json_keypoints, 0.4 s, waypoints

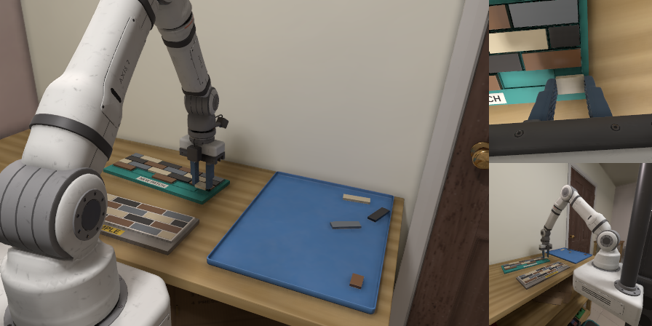R 588 69 44, 1 0 -100, -9 -100 0, 33. Base. Camera -263 -399 549, 84 34 -42, 39 -92 4
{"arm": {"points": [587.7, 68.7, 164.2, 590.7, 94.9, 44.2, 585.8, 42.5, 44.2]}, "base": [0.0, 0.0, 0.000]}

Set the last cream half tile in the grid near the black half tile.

{"arm": {"points": [590.0, 71.5, 163.1, 591.8, 81.9, 43.1, 589.7, 61.5, 43.1]}, "base": [-0.1, 0.0, 0.001]}
